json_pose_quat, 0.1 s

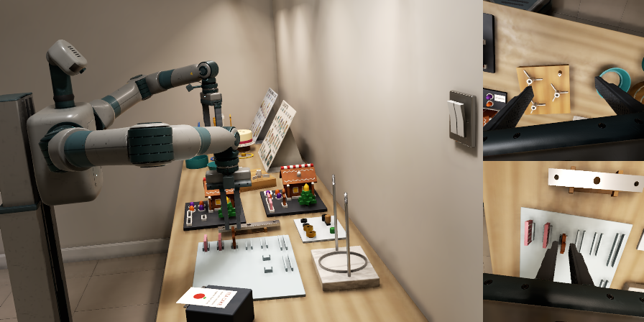R 537 -302 79, 0 -1 -100, 100 -10 0, 22. L 553 450 226, 0 0 -100, -28 96 0, 128. Base. Camera 411 -1873 643, 10 97 -23, 99 -13 -8
{"right": {"position": [0.537, -0.302, 0.079], "rotation": [0.003, 0.741, 0.671, -0.003], "gripper": 0.022}, "left": {"position": [0.553, 0.450, 0.226], "rotation": [0.001, 0.140, -0.990, 0.001], "gripper": 0.128}, "base": [0.000, 0.000, 0.000]}

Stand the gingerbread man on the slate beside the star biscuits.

{"right": {"position": [0.536, -0.303, 0.061], "rotation": [0.003, 0.742, 0.670, -0.002]}, "base": [0.000, 0.000, 0.001]}
